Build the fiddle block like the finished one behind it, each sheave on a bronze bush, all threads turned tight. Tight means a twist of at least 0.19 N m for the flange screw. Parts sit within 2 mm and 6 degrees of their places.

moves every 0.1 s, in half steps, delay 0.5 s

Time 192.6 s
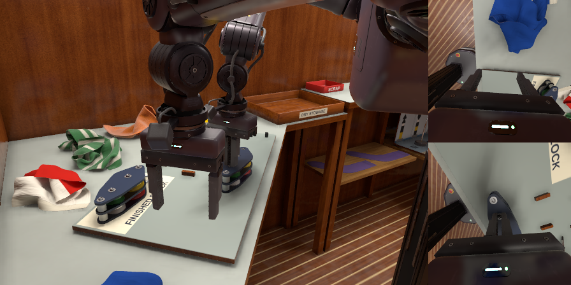C522 R511589430500600500431500572007e536481488 L489572354500600500404500528080e534489297

R504500499500614500500e498520504
R503500500499614498500e499510498
R503500500499614498500e499496496
R503500500500616500500e499504498
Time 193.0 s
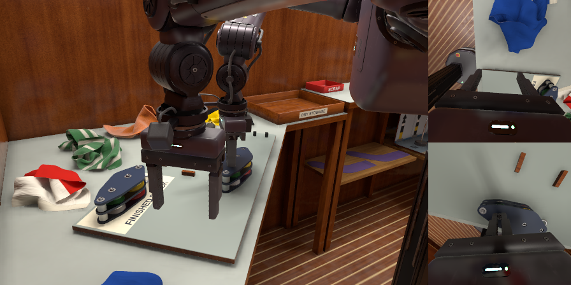C522 R511589430500600500512500599007e536489492 L489572354500600500404500528080e534489297

R503500500500616500500e499498496
R503500500498614501500
R502500499498614501500e499502496
R502500499500614500500e498498494
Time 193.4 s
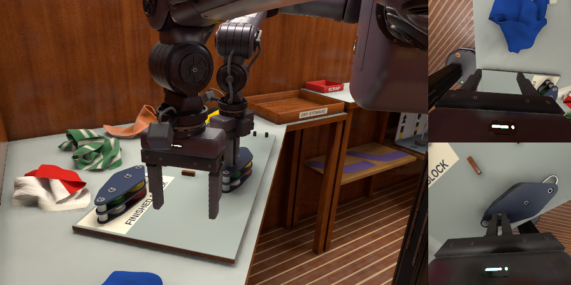C522 R511589430500600500584500555007e536491493 L489572354500600500404500528080e534489297

R502500499500614500500e499498498
R502500499498616501500e500508503
R502500499498606501514
R502500499498566501500
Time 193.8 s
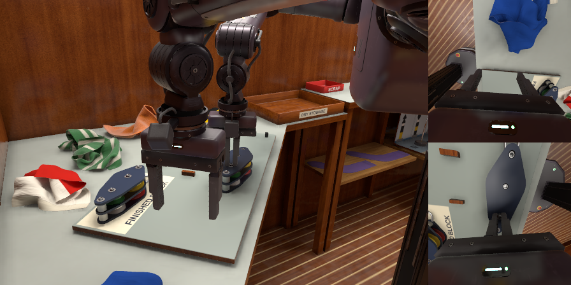C522 R511589430500600500595500470007e536491493 L489572354500600500404500528080e534489297

hold
R503500500499504498500
hold
hold
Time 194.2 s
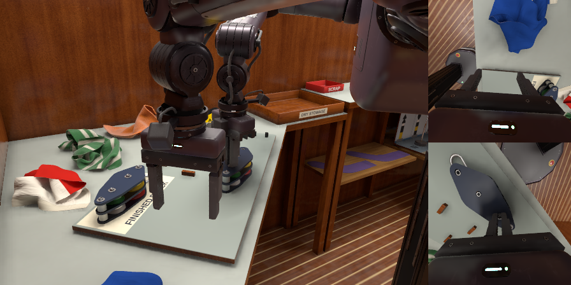C522 R511589430500600500539501408007e535493493 L489572354500600500404500528080e534489297

hold
hold
R504478512500494503500e505468506
R506460526500484503492e513444516
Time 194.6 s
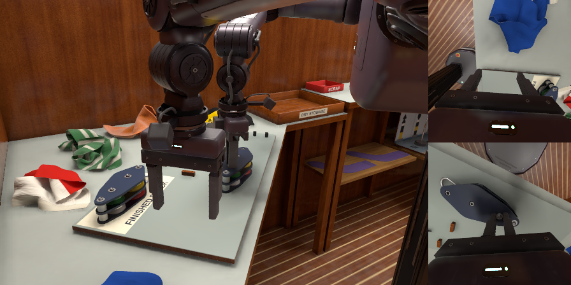C522 R511589429500600500520500402021e536494494 L489572354500600500404500528080e534489297

R511468555500466500500e523450538
R516486583500448500500e535468562
R517496597500442500500e541478567
R519498600500444500500e548480569
R519498600500448500500e553482565
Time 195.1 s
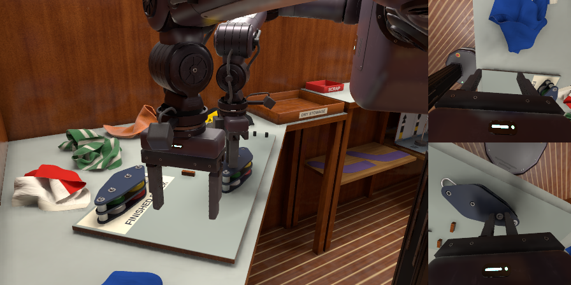C522 R511586431499600500524500403021e537488496 L489572354500600500404500528080e534489297

R519500600500448500500e556484560
R519500600502448499500
R519498600501448502500
R519498600501448502500
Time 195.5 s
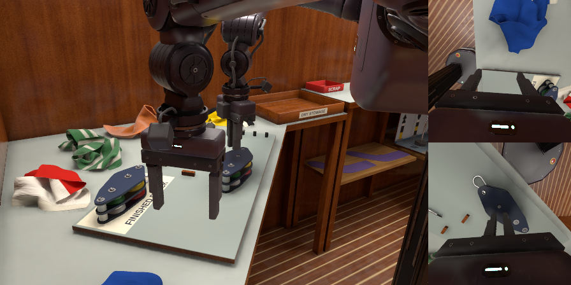C522 R514583449499600500558500419013e547482511 L489572354500600500404500528080e534489297

R519500600500448500500e563512546
R518500599502448499500e565518545
R519500600502448499500e567526541
R519500600501448502500e569520534
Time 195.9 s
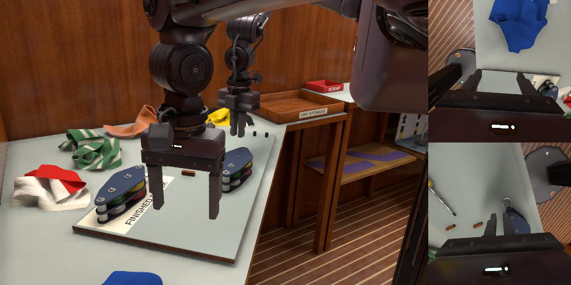C522 R518583471500600500585500448013e561479525 L489572354500600500404500528080e534489297

R518502599501446502500e563512526
R516512593501446502500e549522519
R516526580500450500500e535534515
R510542551502466499500e512534508
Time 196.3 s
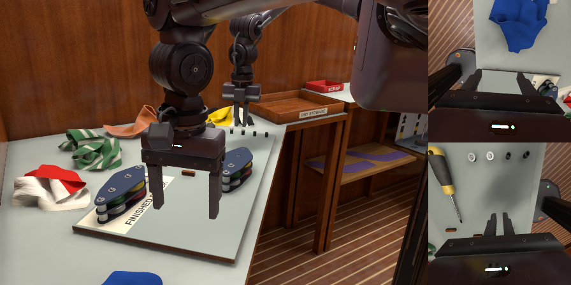C522 R522583496500600500599500490013e577482535 L489572354500600500404500528080e534489297

R504548520503484500500e494524502
R501530502501494502500
hold
R502498499
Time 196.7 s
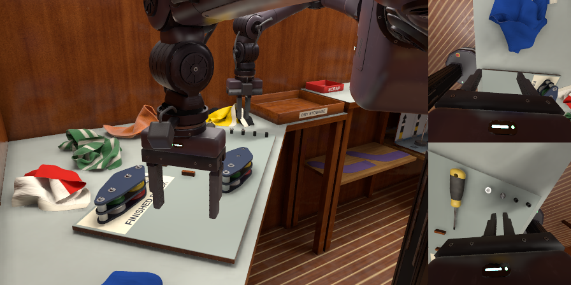C522 R526587516500600499596501529013e590487540 L489572354500600500404500528080e534489297

R503498500500500500500
R503500500
R502508499
R500516497e489514499
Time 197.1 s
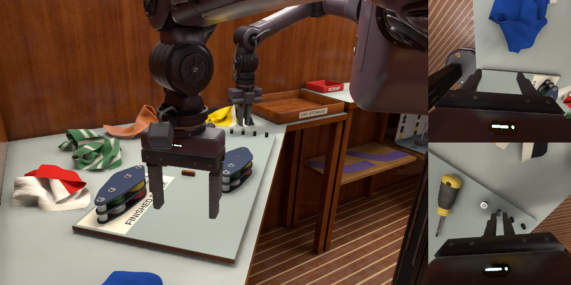C522 R526593519500600500593500536013e589491541 L489572354500600500404500528080e534489297

R500518497e493518501
R500516500e492512499
R502510499e494506499
Re497504500
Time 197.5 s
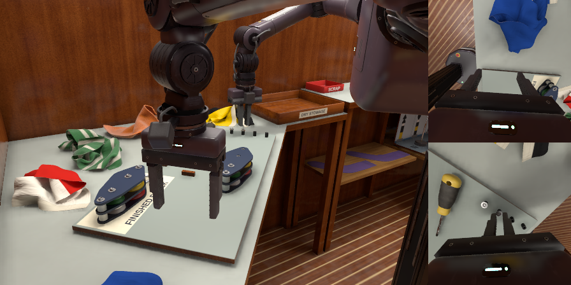C522 R526594519500600500593501536013e589491541 L489572354500600500404500528080e534489297

hold
hold
hold
R501498502500500500486
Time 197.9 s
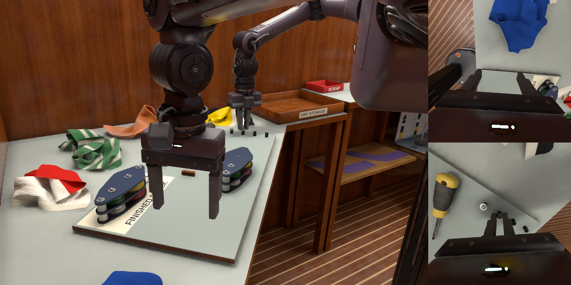C522 R526597519500600500593500536013e588494541 L489572354500600500404500528080e534489297

hold
R502498499
hold
hold
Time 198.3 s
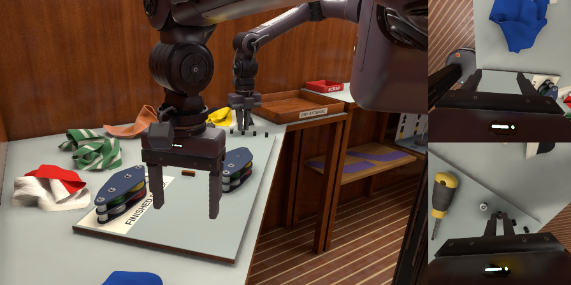C522 R526598519500600500593500536013e588494541 L489572354500600500404500528080e534489297

hold
hold
hold
hold
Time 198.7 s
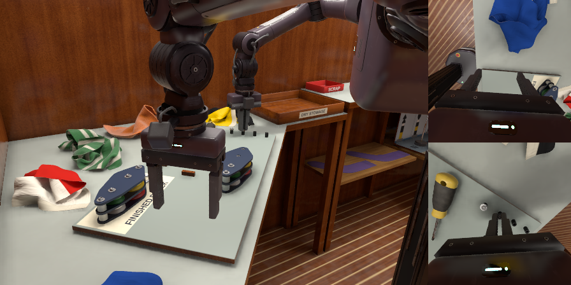C522 R526598519500600500593500536007e588494541 L489572354500600500404500528080e534489297

R502500499
R500500497
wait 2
R502480496
R501458494500498500500
R499438483500494500500
R498432466500490500500
R494452438500482500500
R492480414500476500500e446480482
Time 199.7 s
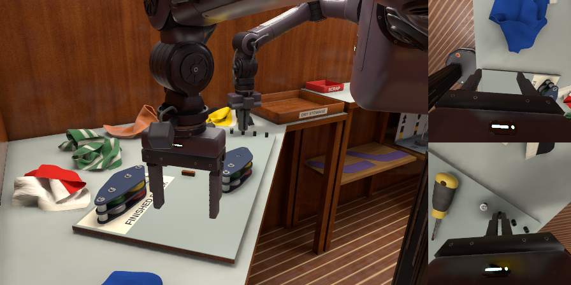C522 R526597519500600500593500536007e589494541 L489572354500600500404500528080e534489297

R490496402500474500500
R490500402500474500500
R490500402499474498500
R490498402500474500500
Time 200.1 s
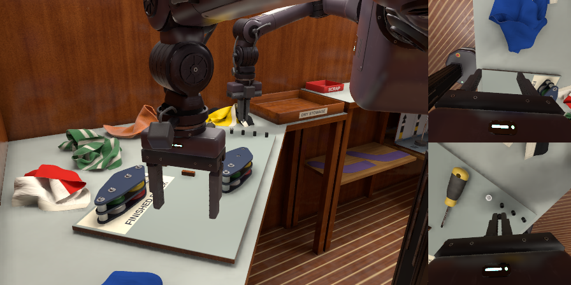C522 R525584513499600500591501542007e588490540 L489572354500600500404500528080e534489297

R490498402498476501500
R490498402498476501500e428494450
R490498402500476500500e427492441
R489500404500476500500e431498440
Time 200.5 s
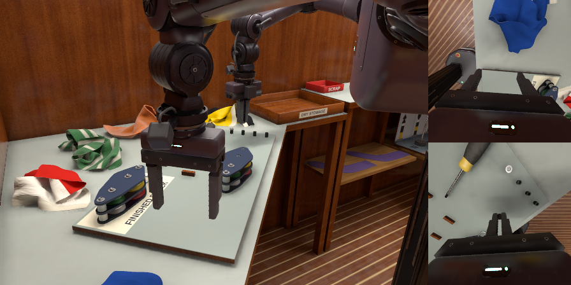C522 R522583492500600500581500559007e573487535 L489572354500600500404500528080e534489297

R490500405498476501500e437502435
R491500409498476501500
R493506428500480500500
R497512451500484500500
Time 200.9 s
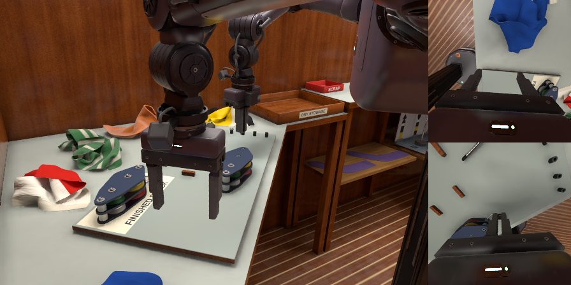C522 R520583470500600500568500573007e557486524 L489572354500600500404500528080e534489297

R500508477498490501500
hold
hold
hold
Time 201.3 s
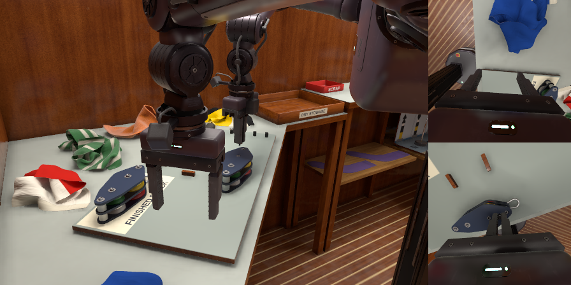C522 R517584449500600500553500585007e545487510 L489572354500600500404500528080e534489297

hold
hold
R501500502
R501500504
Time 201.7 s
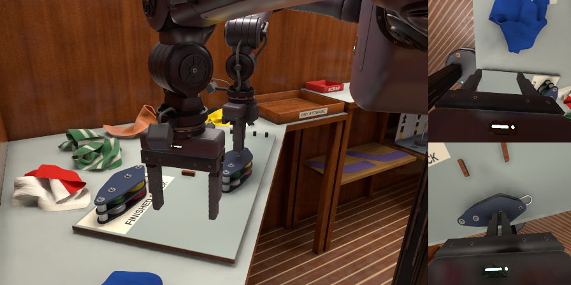C522 R516585445500600500548500588007e543488507 L489572354500600500404500528080e534489297

hold
hold
R503498500
hold
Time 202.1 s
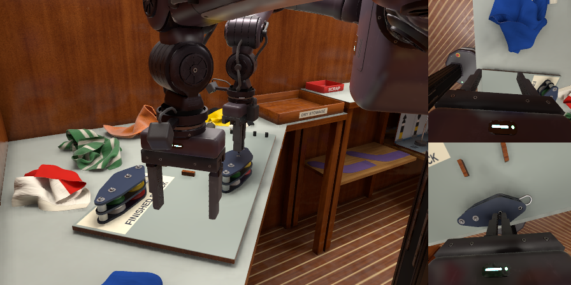C522 R516585445500600500548500588007e543488507 L489572354500600500404500528080e534489297

hold
hold
hold
hold
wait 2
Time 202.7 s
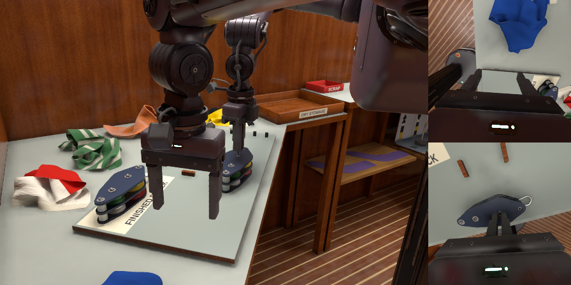C522 R516585445500600500548500588007e543488507 L489572354500600500404500528080e534489297

hold
R503506503
R501514504
R503516503
R504512502
hold
R503502500
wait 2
R503502500500550500500
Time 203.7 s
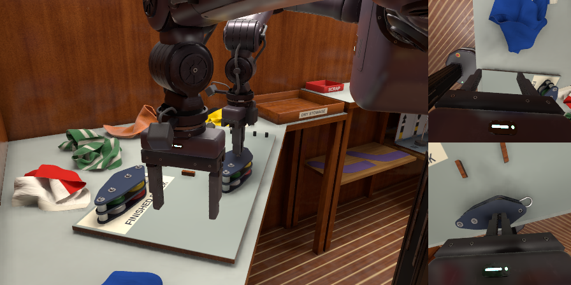C522 R516588445500600500548500588007e543489507 L489572354500600500404500528080e534489297

R503502500500600500500e497508497
R503502500499616498500e499500498
R503500500499618498500e499504498
R503500500500618500500e499500498
R502500499500618500500
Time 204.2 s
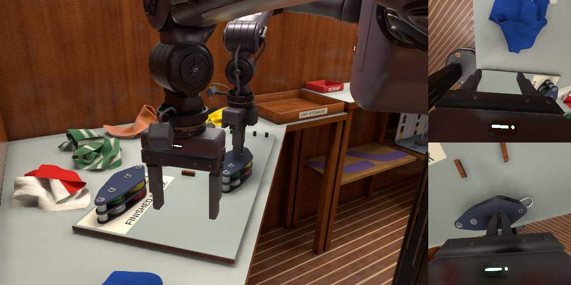C522 R516588445499600500553500585007e543490508 L489572354500600500404500528080e534489297

R502500499500618500500e499498498
R502500499498618501500
R500500500498616501500e499498496
R500500500500616500500e499494498
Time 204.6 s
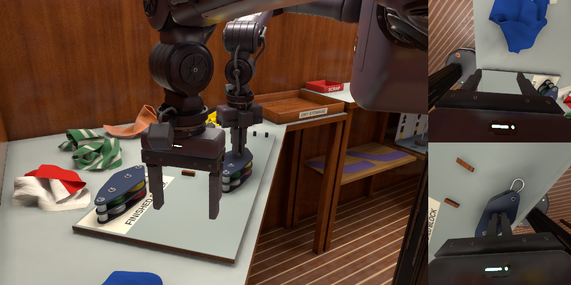C522 R516588445500600500599500514007e543490508 L489572354500600500404500528080e534489297

R500500500500618500500
R500498500498610501515
R501498502498568501500
hold
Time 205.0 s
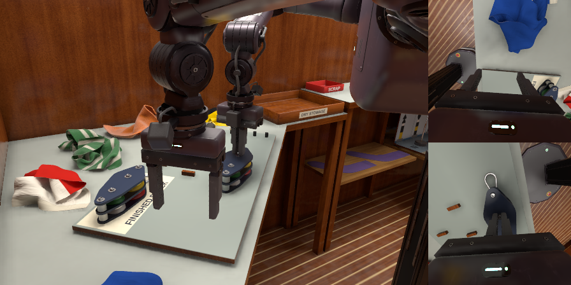C522 R516588445500600500572500431007e543490508 L489572354500600500404500528080e534489297

hold
hold
R501500502500500500500
hold
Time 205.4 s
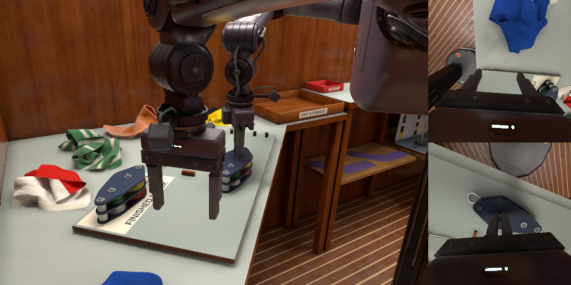C522 R516588445500600500499500400007e543494509 L489572354500600500404500528080e534489297

hold
hold
hold
hold
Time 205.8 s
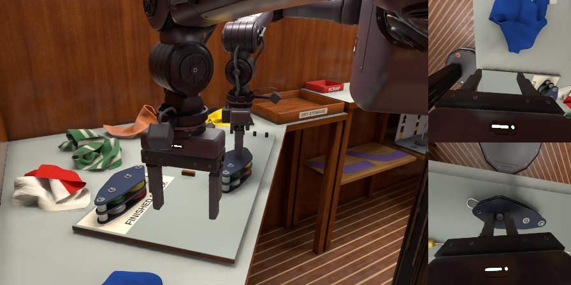C522 R516588445500600500495500400022e543494509 L489572354500600500404500528080e534489297

R506498501
Re499492498
hold
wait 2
R501500502500450500500
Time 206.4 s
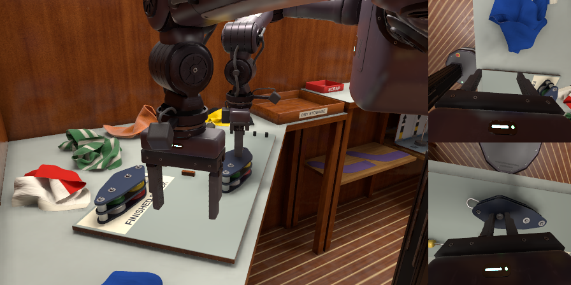C522 R516588445500600500495500400022e543494509 L489572354500600500404500528080e534489297

R501498502501400502500
R503498500501386502500e496474488
R503498500500384500500
R503498500500384500500e497470487
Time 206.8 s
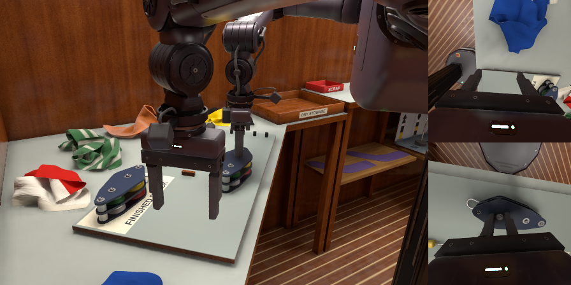C522 R517588445500600500495500400022e543493509 L489572354500600500404500528080e534489297

R504500502500382500500
R503500503500382500500
R501498502500384500500e499470486
R503498500500384500500
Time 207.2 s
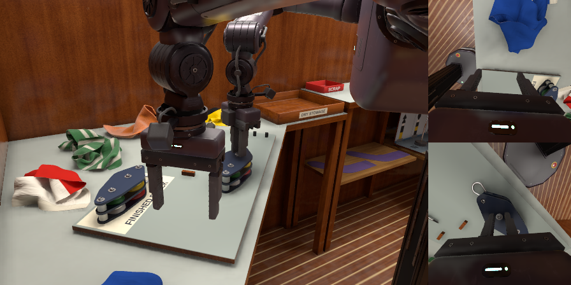C522 R516588445500600500569500428022e542488507 L489572354500600500404500528080e534489297

R503498500500382500500e499468483
R501498502498382501500
R501498502500384500500e500468477
R503500500500384500500
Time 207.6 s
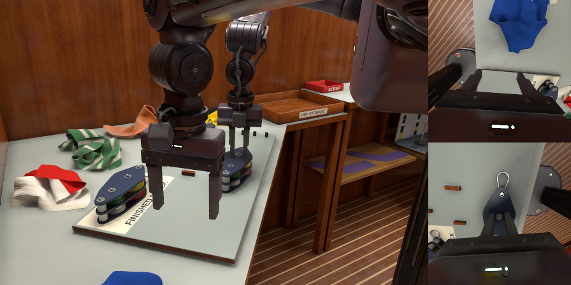C522 R516588445500600500600500509022e542482504 L489572354500600500404500528080e534489297

R503500500500382500500
R501498502500382500500e501468473
R501498502498384501500e500478482
R504498502498384501500e500490490
